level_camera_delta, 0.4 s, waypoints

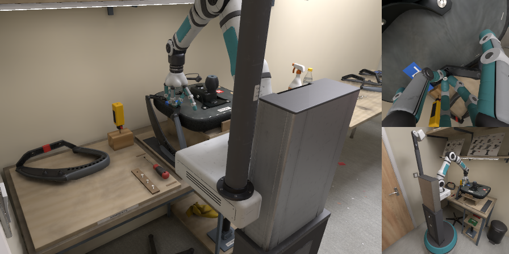R -54 519 1231, 0 100 0, -80 0 -60, 8, tips 0 -12 146, 97 -31 140, 7 10 147, -8 10 146, -98 -32 141. Base. Camera 791, 1 46 89, 100 -2 0

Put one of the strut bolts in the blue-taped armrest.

R498490501500500500503t500498500i500500500m501501500r500501500l500500500 B500500500
